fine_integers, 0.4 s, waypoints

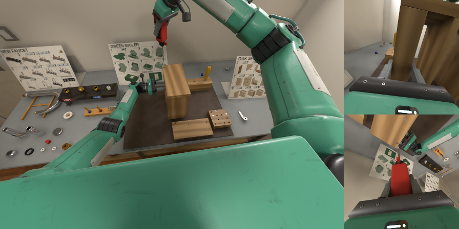R 734 -46 459, 34 35 -87, -70 71 1, 42. L 725 -51 125, -1 -100 0, -100 1 0, 50. Base. Head -9 58. Camera 125 -11 706, 52 -8 -85, -15 -99 0
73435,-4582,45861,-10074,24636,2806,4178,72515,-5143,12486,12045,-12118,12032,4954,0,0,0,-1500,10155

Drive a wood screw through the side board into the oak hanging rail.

73388,-4589,44937,-10072,24642,2813,3210,72564,-5175,12428,12066,-12107,11955,3933,-4,0,-6,-1492,10152
